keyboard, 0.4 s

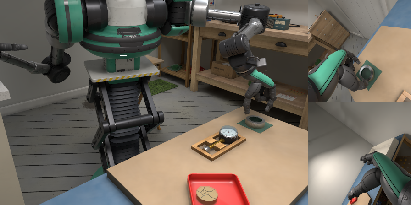R -361 149 616, 92 -10 -37, -37 -4 -93, 96, tips 15 -12 123, 21 106 124, 4 106 125, -13 107 122, -28 104 102. L 322 347 723, -1 100 -1, -96 -1 -28, 37, tips 16 -11 124, 15 -83 125, 6 -44 74, -10 -40 66, -21 -39 60. Base. Camera 1248, 0 41 91, 100 -1 0

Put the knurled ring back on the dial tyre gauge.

L> d1 f2 x1
